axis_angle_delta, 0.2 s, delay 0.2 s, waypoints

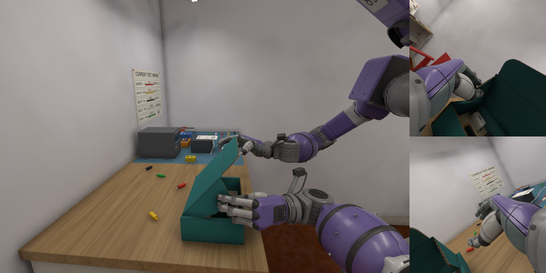R 584 -196 134, 88 39 -26, 47 -81 34, 60, tips 15 10 124, 24 84 126, 6 84 126, -10 41 66. L 580 103 112, 96 -26 -6, -27 -93 -26, 0, tips 16 -39 124, 24 -54 126, 6 -51 125, -10 -43 56. Base. Camera 562 522 375, 13 -96 -25, -99 -13 -2

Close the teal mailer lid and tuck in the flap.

right position: 2.1 -1.1 1.9; rotation: -0.57 0.63 0.53 9.4; gripper: 6.0; thumb: 0.0 0.0 0.0; index: 0.0 0.0 0.0; middle: 0.0 0.0 0.0; ring: 0.0 0.0 -0.1
left position: 0.1 0.0 -0.3; rotation: 0.70 0.70 -0.14 0.7; thumb: -0.5 -1.9 -0.8; index: -0.3 1.6 -0.7; middle: 0.0 0.4 -0.2; ring: 0.0 0.0 0.0
base: 0.0 0.0 0.0
